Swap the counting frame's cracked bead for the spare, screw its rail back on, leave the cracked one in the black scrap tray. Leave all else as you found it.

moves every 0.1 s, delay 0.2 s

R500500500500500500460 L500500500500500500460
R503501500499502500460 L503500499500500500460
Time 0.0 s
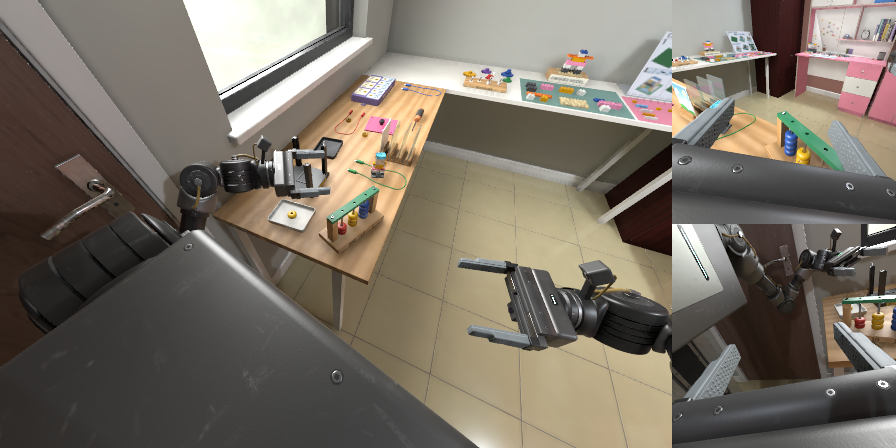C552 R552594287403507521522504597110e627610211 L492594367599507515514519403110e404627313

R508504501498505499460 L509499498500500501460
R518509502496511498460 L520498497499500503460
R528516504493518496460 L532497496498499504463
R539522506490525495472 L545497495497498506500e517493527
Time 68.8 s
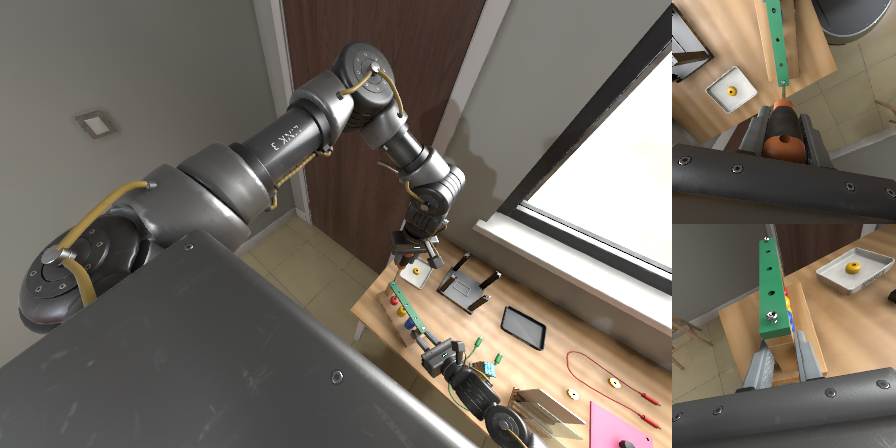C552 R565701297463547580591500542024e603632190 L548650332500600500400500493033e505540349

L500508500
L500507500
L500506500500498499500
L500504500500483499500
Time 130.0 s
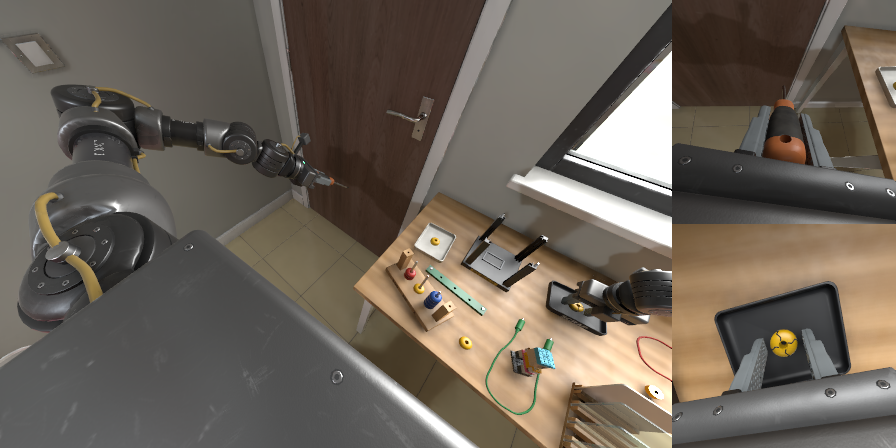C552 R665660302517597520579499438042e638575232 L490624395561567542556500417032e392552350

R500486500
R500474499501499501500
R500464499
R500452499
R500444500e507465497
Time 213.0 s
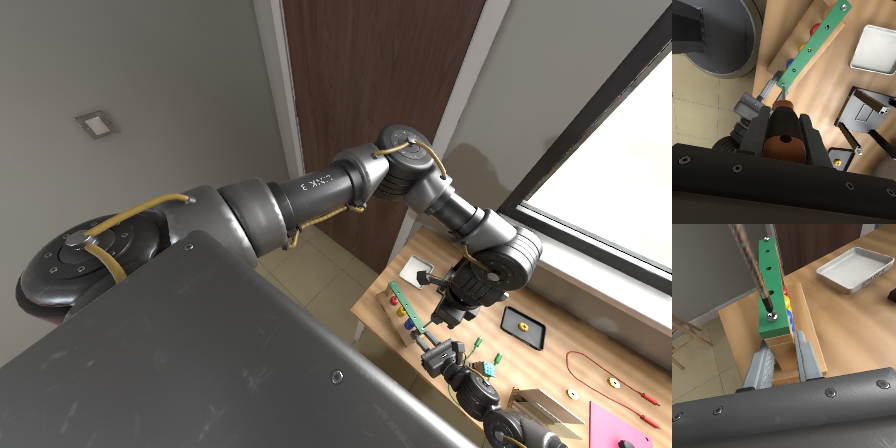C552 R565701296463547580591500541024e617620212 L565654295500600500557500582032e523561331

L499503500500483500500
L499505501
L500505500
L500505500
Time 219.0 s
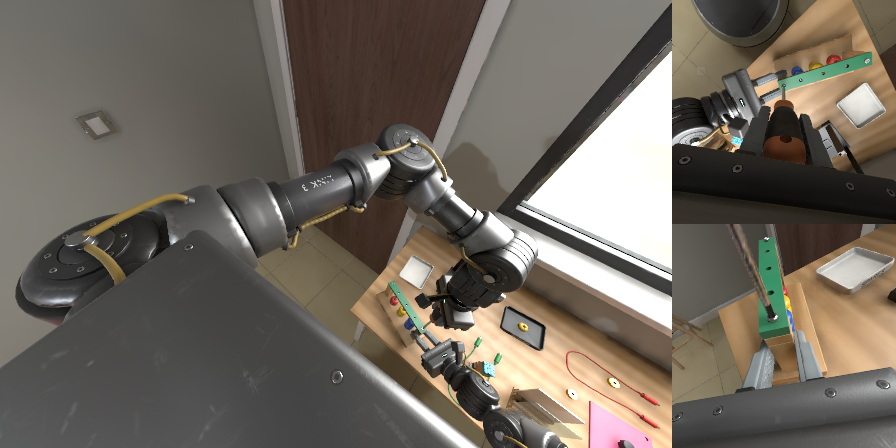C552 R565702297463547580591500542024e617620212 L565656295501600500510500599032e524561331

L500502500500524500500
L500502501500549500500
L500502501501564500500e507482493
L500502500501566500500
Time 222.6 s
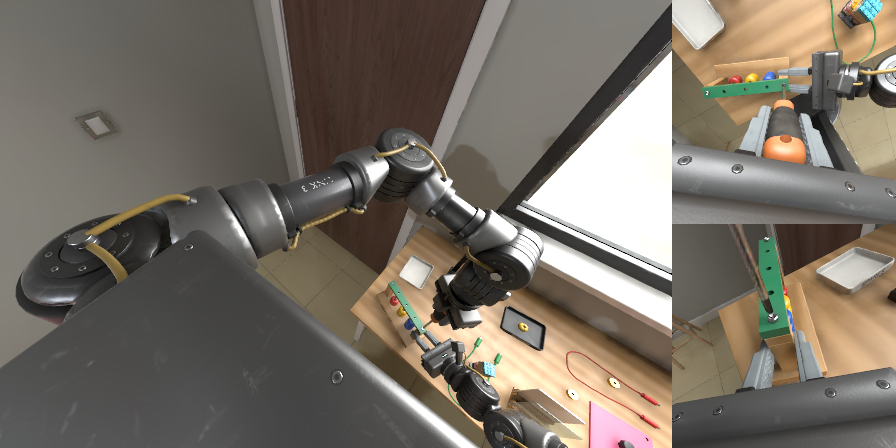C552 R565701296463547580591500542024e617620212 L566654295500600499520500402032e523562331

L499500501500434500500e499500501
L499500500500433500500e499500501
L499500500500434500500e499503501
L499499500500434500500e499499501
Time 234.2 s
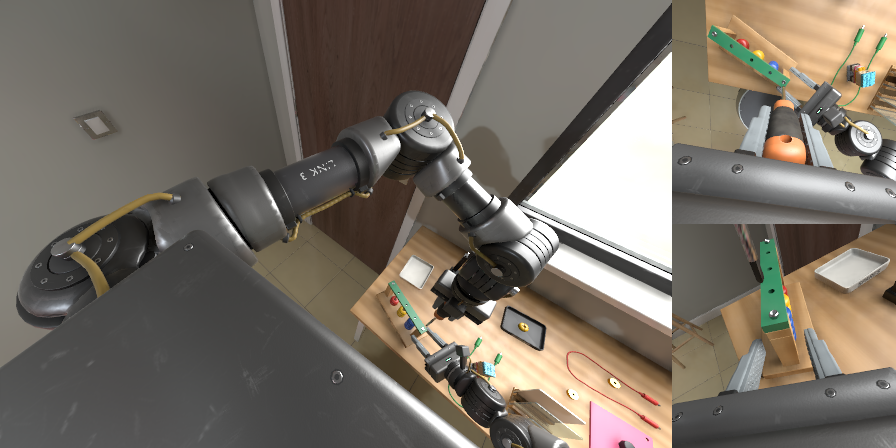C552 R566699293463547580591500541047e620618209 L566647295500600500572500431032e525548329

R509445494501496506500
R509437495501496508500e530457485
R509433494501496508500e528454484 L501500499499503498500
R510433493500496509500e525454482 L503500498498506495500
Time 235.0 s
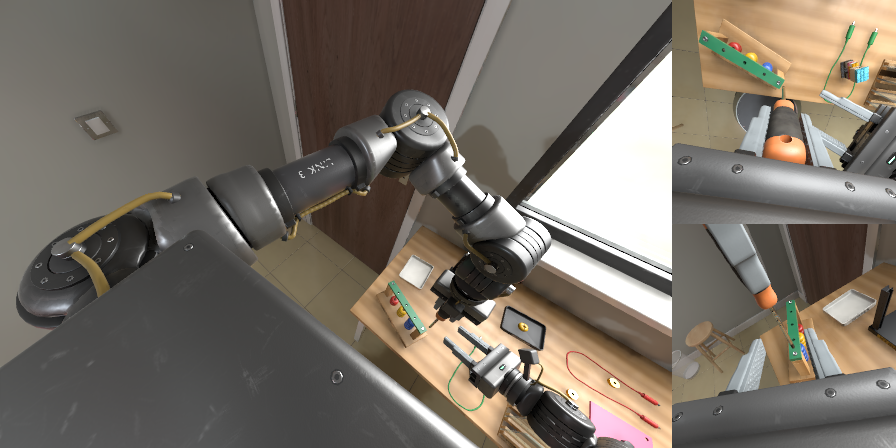C552 R574658284450539577586515548047e640589195 L567648294505600497567494426032e523548332

R535491479501487527500 L514498492488529480500
R534494479502487526500 L514497491488529480500
R527497483501490520500 L513497490488529480500
R517498488501493513500 L512496491488530480500
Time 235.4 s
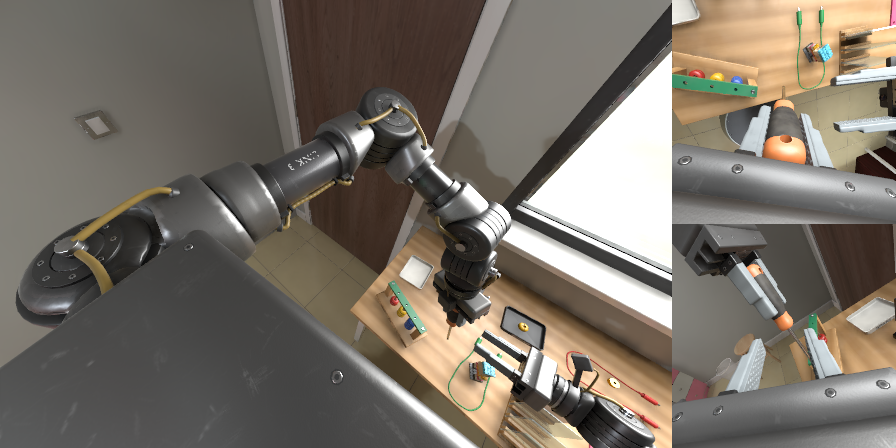C552 R585648278431520570571537560047e642583188 L572647291523595478533471410032e515552342

R507499494 L511496491488530480500
R502499498501499503500 L510496492488529480500
L509497492489526482500e496515501
L507497493490523484500
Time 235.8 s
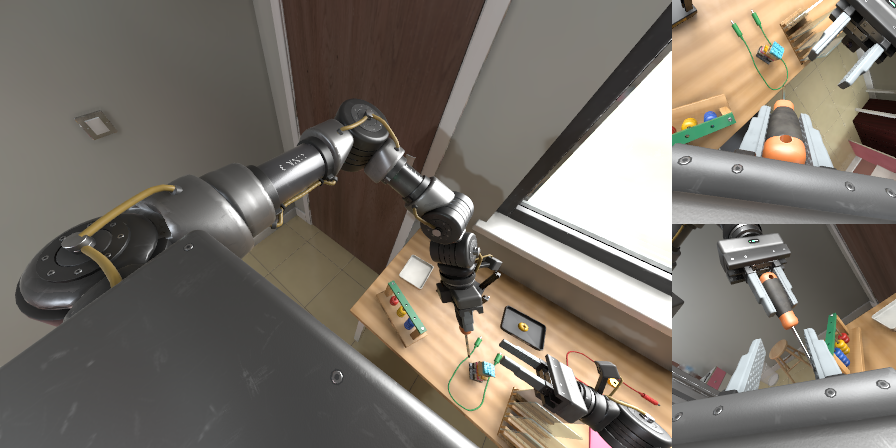C552 R593647273422505562556549567047e640587187 L577646287532581452486453413032e506559349

L506497494493517489500
L503498496496511493500
L501499498498505496500
hold
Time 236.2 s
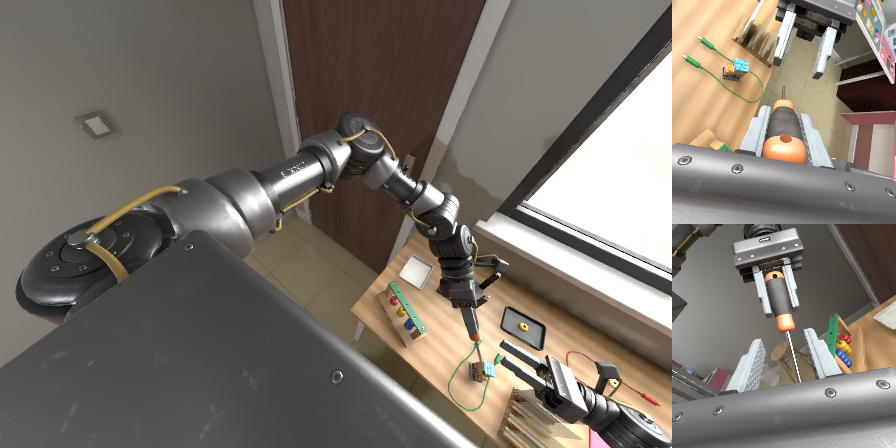C552 R593647273422503562555549567047e640588187 L580645285530567432451449429032e506565348

hold
hold
hold
R496500503
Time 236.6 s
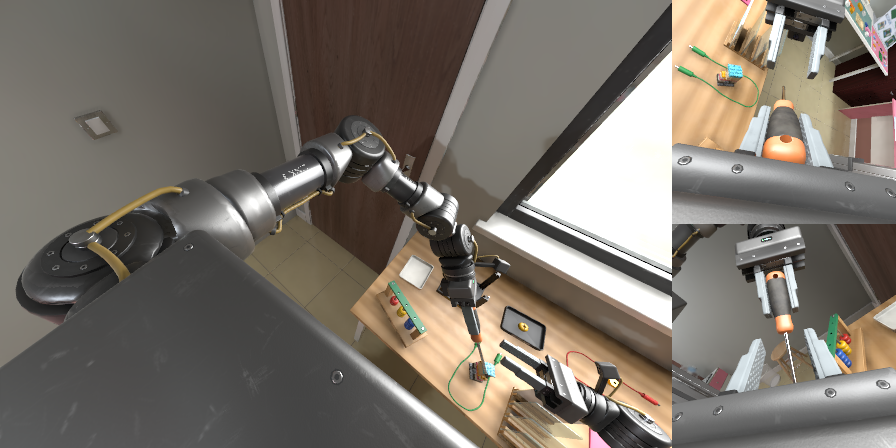C552 R593647273422504562555549567047e640588187 L581645284529564429446450432032e506566348

R491500507
R484500511500501500500
R480501514
R479501515
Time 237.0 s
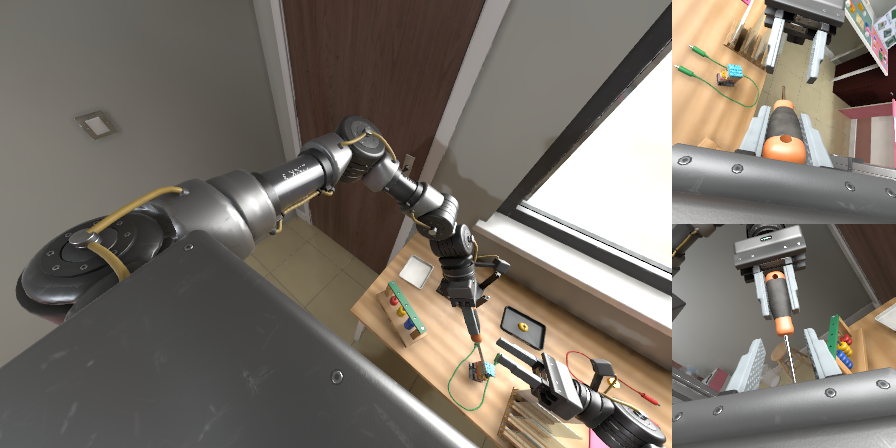C552 R591647275422503562556549567047e640588188 L581645284529565429446450432032e506566348

R481500515
R484500513
R488500510
R493500505
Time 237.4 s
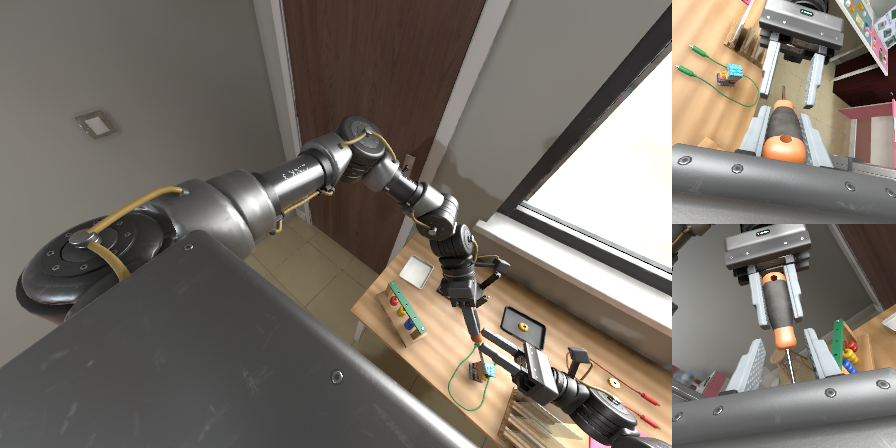C552 R583647280422503563556549567047e639591192 L581645284529564429446450432032e506566348

hold
hold
hold
R500500500500500500460
R500500500500500500460
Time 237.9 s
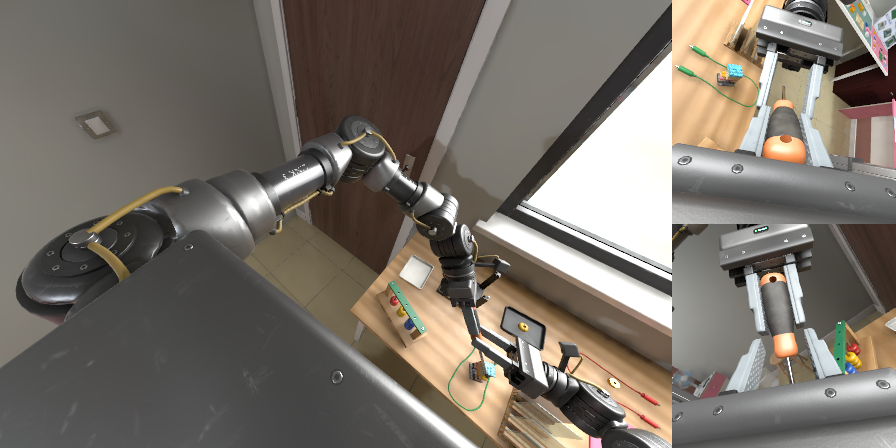C552 R581647282422503563556549567047e639592194 L581645284529565429446450432032e506566348

R500500500500500500460
R500500500500500500460
hold
hold
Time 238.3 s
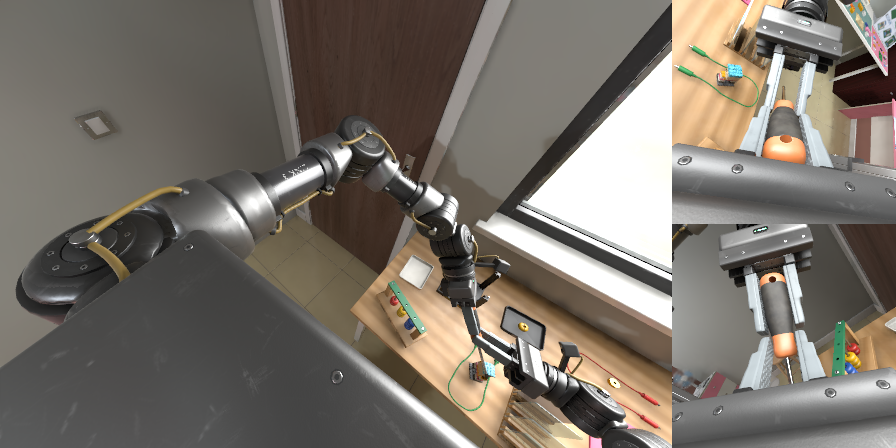C552 R581647282422503563556549567027e639592194 L581645284529564429446450432032e506566348

hold
hold
L500500500500500500517
hold
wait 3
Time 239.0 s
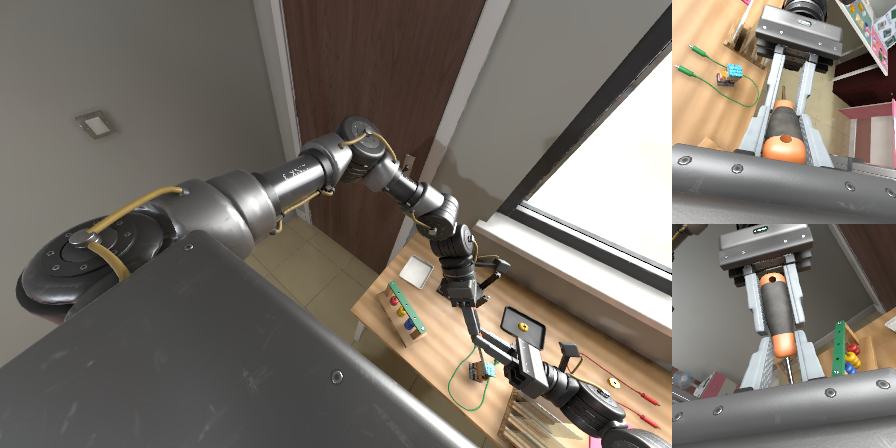C552 R581647282422503563556549567026e639592194 L581645284529564429446450432041e506566348

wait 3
R505500496499504500500 L497496504
R511500492497508501500 L495491510
R523501482492516501500 L492482519
R533501474489522502500e501484455 L489475526
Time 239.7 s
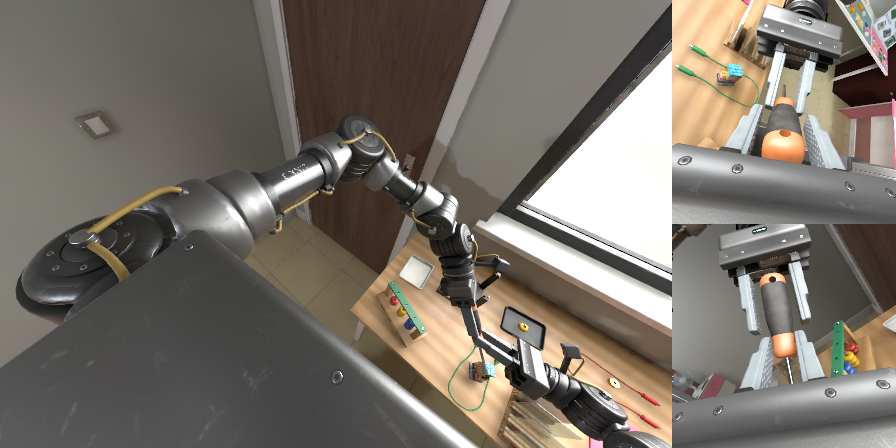C552 R582647281424504565558550564026e639592193 L580644285529564429446450432049e506565348

R544502466486529502500e499477445 L487472529
R550503462485533502500 L485474529
R554503459483535502500 L481484528502495500500
R554503458483535502500 L475496527505490500500
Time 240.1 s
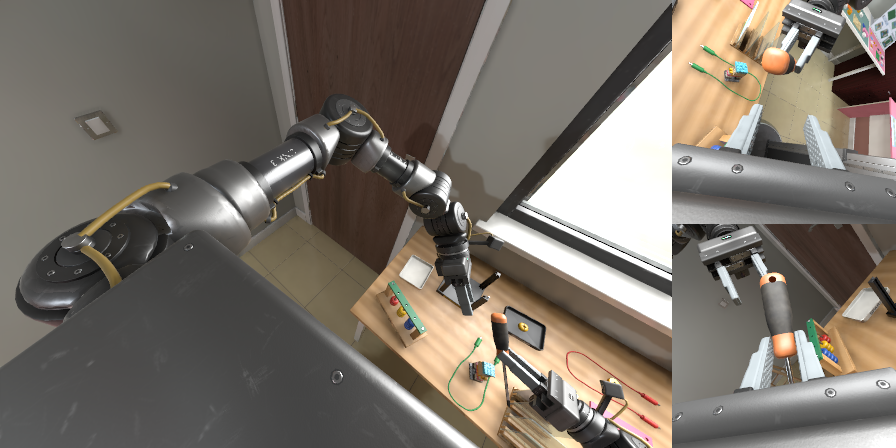C552 R596648271448514584572559535026e639586178 L576635295529565429446450432049e500559353

R553503458484534503500 L466507529507483499500
R553504457484534502500 L458512534509478499500
R553504455483534502500 L452515538510475499500
R552503454483534502500 L450515540511475499500e438500516
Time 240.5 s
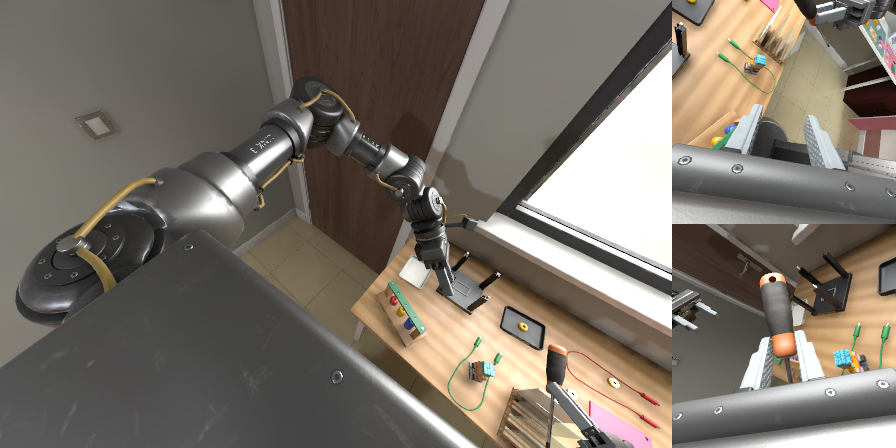C552 R617650255490534593575564485026e635575158 L565634306540569440458456421049e486554361

R552504453483535502500 L449516540511474499500e439502511
R553505452483535502500 L450515540511474499500e440504507
R553509451483535502500 L450515540511474499500e439510503
R552513451483534502500 L449515540511474499500e434521498
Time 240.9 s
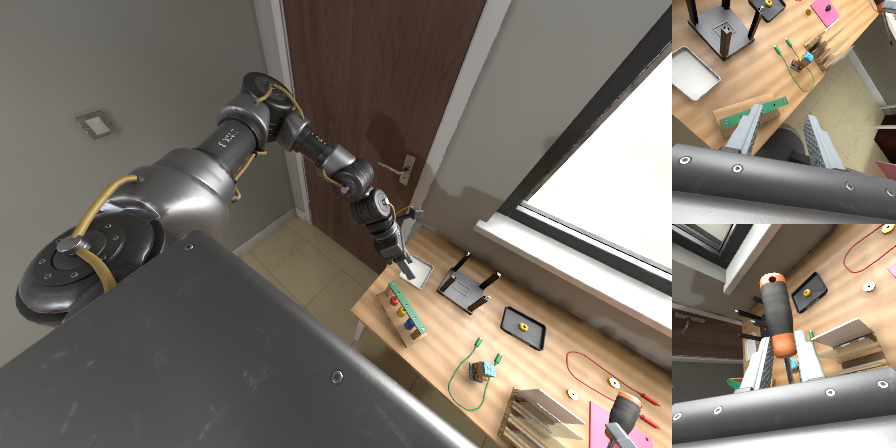C552 R638651236530555578555557439026e633565147 L546640322558575468488469406049e461554368

R550521451483534502500 L447515541511473499500e434526492
R548528450483534502500 L446516542512473500500
R545536452484532502500 L447514542512474499500
R543543455485530502500 L447513540511474499500
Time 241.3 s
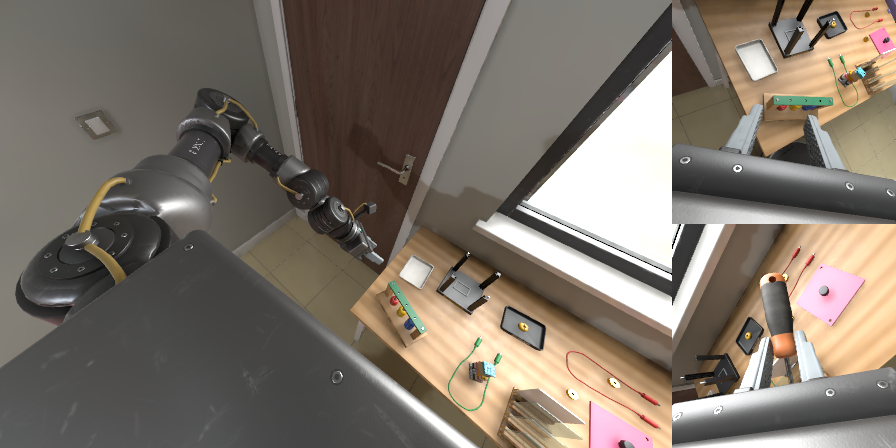C552 R658657216556570544518541411026e631559144 L526645338565576501522483404049e436561368

R538549460486527502500e514527531 L451512537510476499500
R533552463487525502500e514533538 L458510531509479499500
R531555466488523501500e512539543 L469508523507485500500
R529558466488523502500e508545546 L479506515504490500500
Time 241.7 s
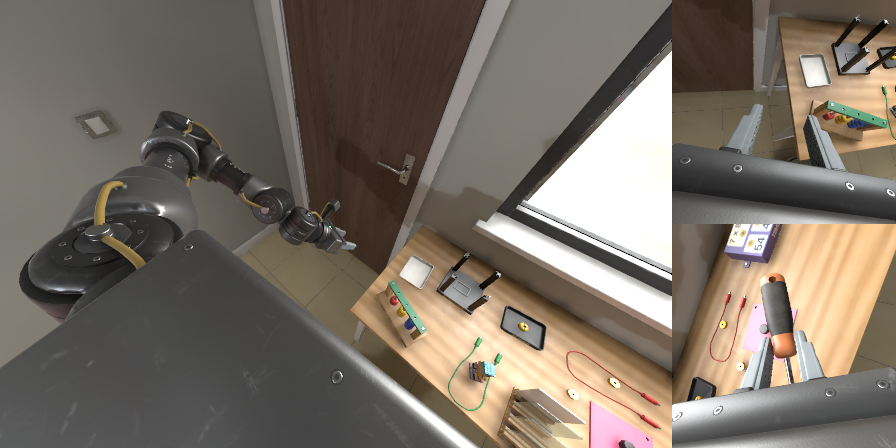C552 R673674199564577506480524405026e635566151 L506650353560573533553496415049e414569361

R528558468489522502500e503551550 L491502508
R527556469489522502500
R523550472490519502500 L501499500501500500500
R519543477491517502500
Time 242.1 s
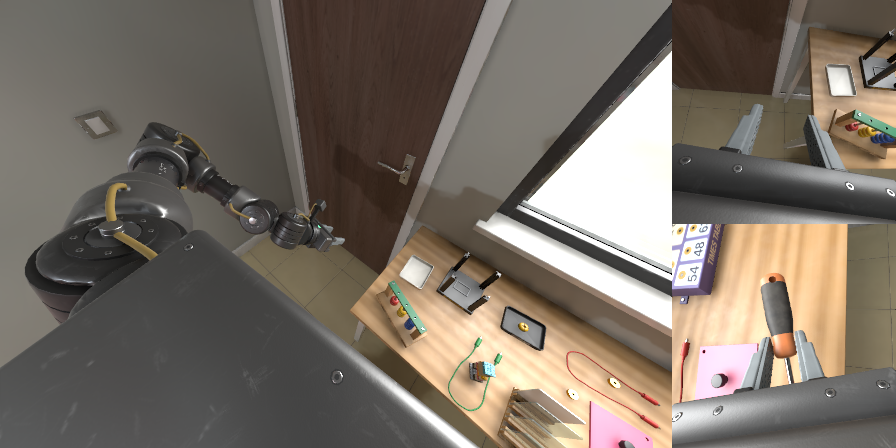C552 R685696185560576476452510413026e638582168 L499652358555571544562500422049e406573357

R511532484494512501500
R505524492497507501500
R501517497498503500500
R500514500
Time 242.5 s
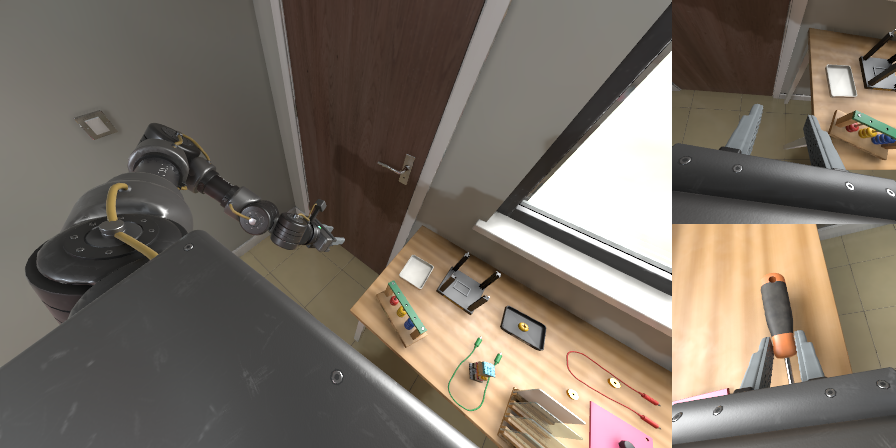C552 R692711177552574457436500424026e633602186 L499652358555571544562500422049e406573356

L500500500
hold
R500500501
hold
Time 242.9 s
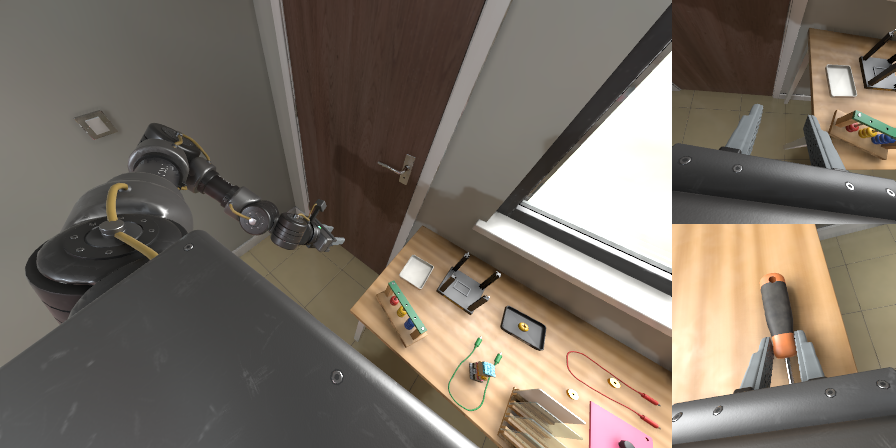C552 R692716176551573455434499425026e628610192 L499652358555571544562500422049e406573356

hold
R500500500500500501522
hold
hold
L500500500
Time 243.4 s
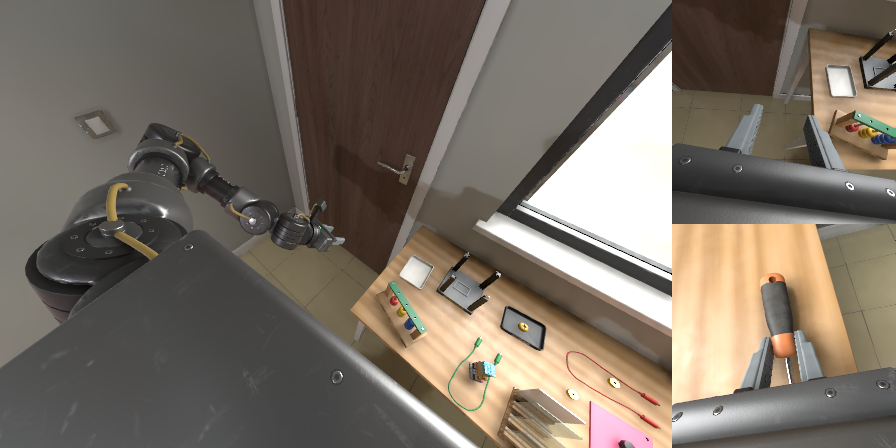C552 R692716176551573455434499425026e628610193 L499652358555571544562500422049e406573356

hold
hold
hold
hold
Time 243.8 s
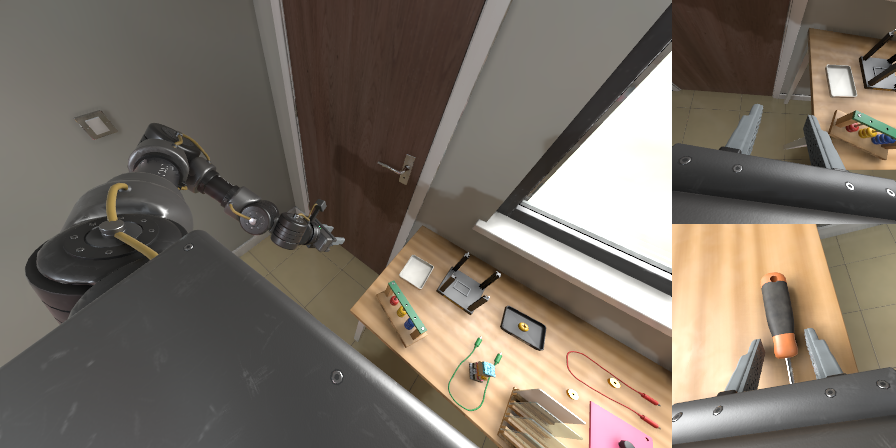C552 R692716176551574455434499425048e628610193 L499652358555571544562500422049e406573356

R500494500
R499487500
R498475501
R496465503
R492453508
R487447512
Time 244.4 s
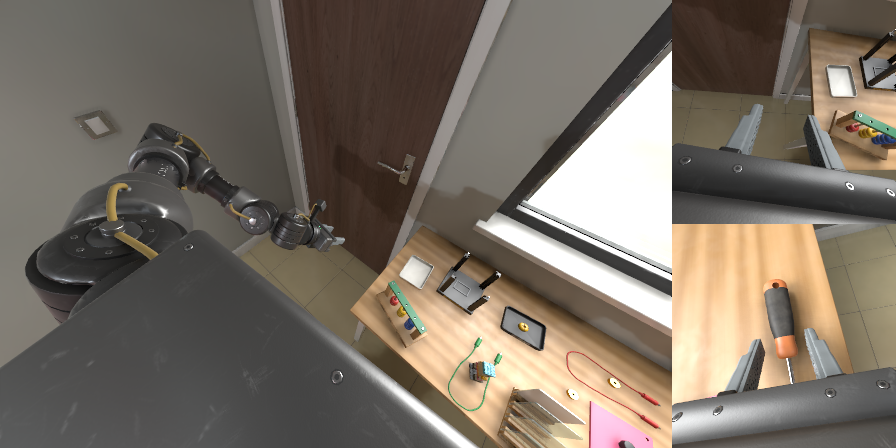C552 R692711176551573455434499424048e631604188 L499652358555571544562500422049e406573356

R485447513
R486454512
R490467509500501500500
R494479506
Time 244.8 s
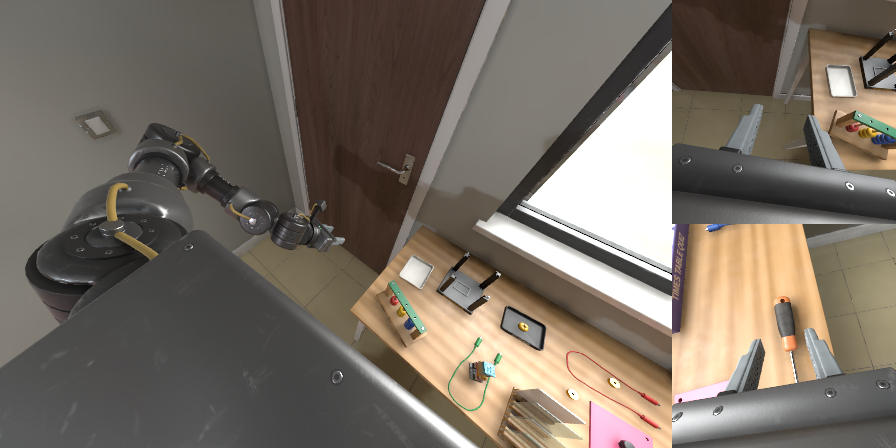C552 R688692180551574455435499424048e638588177 L499652358555571544562500422049e406573357

R498490502
R499497501500500500500
hold
hold
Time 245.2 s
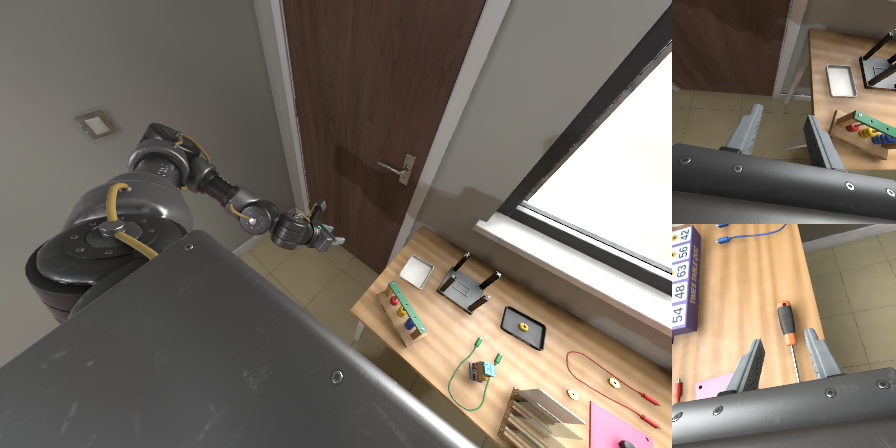C552 R685682183551574455434499425048e640583174 L499652358555571544562500422049e406573356

hold
R500500500
hold
hold
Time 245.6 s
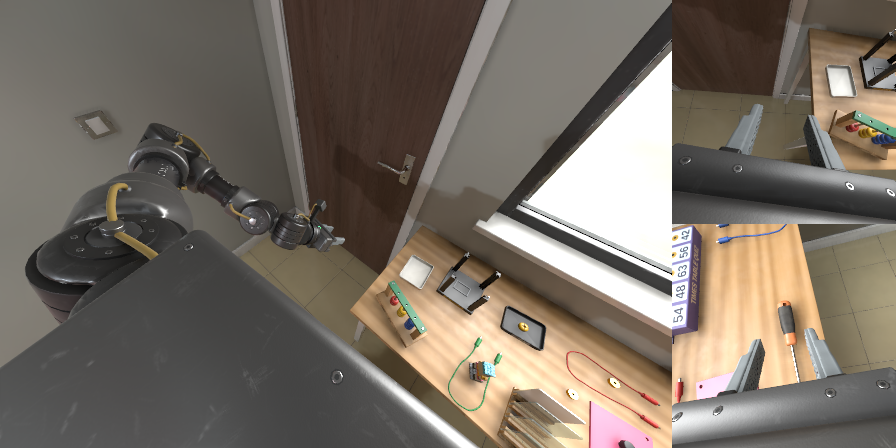C552 R685682183551574455434500425048e640583174 L499652358555571544562500422049e406573357

hold
hold
hold
hold
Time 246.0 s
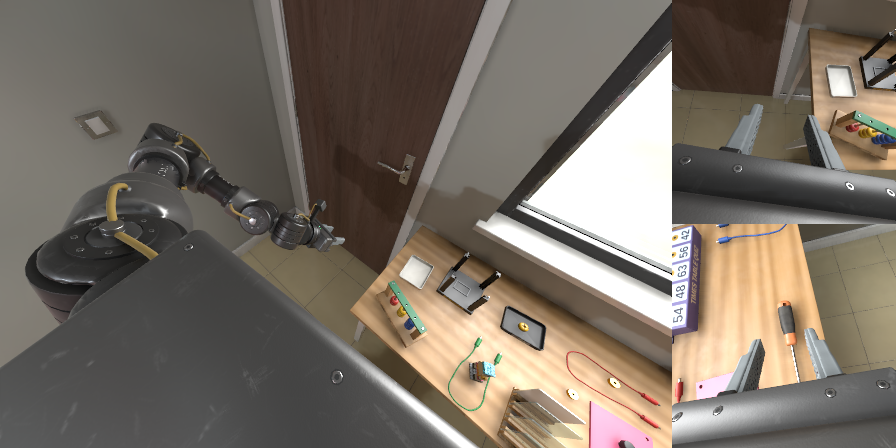C552 R685682183551574455434499425048e640583174 L499652358555571544562500422049e406573356

done
